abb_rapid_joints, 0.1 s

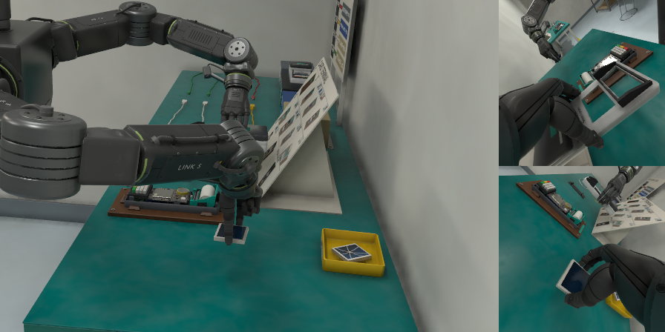R joints 99 64 -106 105 117 -52 -48, 487 -216 86, 4 -2 -100, 23 97 -1, 51, tips 13 7 105, 20 70 105, 5 71 105, -8 35 48, -18 34 44. L joints 102 52 -108 90 134 -68 -71, 501 193 114, -4 -1 -100, 12 99 -1, 73, tips 14 6 105, 17 -80 106, 4 -80 106, -10 -80 104, -23 -89 85. Torso joints 581. Base. Camera 382 -1179 568, 12 93 -35, 99 -10 8
T_ROB_R: MoveAbsJ [99.3,63.9,-106.5,104.9,116.5,-52.0,-47.8], vmax, fine, tool0;
T_ROB_R: g_MoveTo 51.1;
T_ROB_R: Set_thumb [13.5,6.8,104.5];
T_ROB_R: Set_index [19.9,70.4,105.3];
T_ROB_R: Set_middle [5.3,70.6,105.4];
T_ROB_R: Set_ring [-8.0,34.6,47.6];
T_ROB_R: Set_little [-17.9,34.0,43.7];
T_ROB_L: MoveAbsJ [102.4,52.0,-108.1,89.6,134.1,-67.5,-70.6], vmax, fine, tool0;
T_ROB_L: g_MoveTo 73.1;
T_ROB_L: Set_thumb [13.9,5.7,104.6];
T_ROB_L: Set_index [17.4,-80.4,106.4];
T_ROB_L: Set_middle [3.5,-79.6,106.5];
T_ROB_L: Set_ring [-10.2,-79.5,103.6];
T_ROB_L: Set_little [-23.5,-88.7,85.2];
Set_torso [580.9];
Set_base [0.0,0.0,0.0];

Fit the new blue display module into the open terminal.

T_ROB_R: MoveAbsJ [102.4,57.5,-109.9,113.3,110.4,-45.0,-33.7], vmax, fine, tool0;
T_ROB_R: g_MoveTo 36.3;
T_ROB_R: Set_thumb [14.6,23.4,102.7];
T_ROB_R: Set_index [19.7,61.7,105.3];
T_ROB_R: Set_middle [5.2,64.0,104.2];
T_ROB_R: Set_ring [-8.1,34.7,47.2];
T_ROB_R: Set_little [-17.6,34.1,43.7];
T_ROB_L: MoveAbsJ [102.6,52.0,-108.0,89.7,134.1,-67.6,-70.5], vmax, fine, tool0;
T_ROB_L: g_MoveTo 58.1;
T_ROB_L: Set_thumb [12.1,-38.4,102.6];
T_ROB_L: Set_index [17.5,-60.5,108.3];
T_ROB_L: Set_middle [4.1,-61.8,104.5];
T_ROB_L: Set_ring [-9.4,-72.9,103.8];
T_ROB_L: Set_little [-22.8,-86.8,86.2];
Set_torso [579.7];
Set_base [0.2,0.0,0.0];
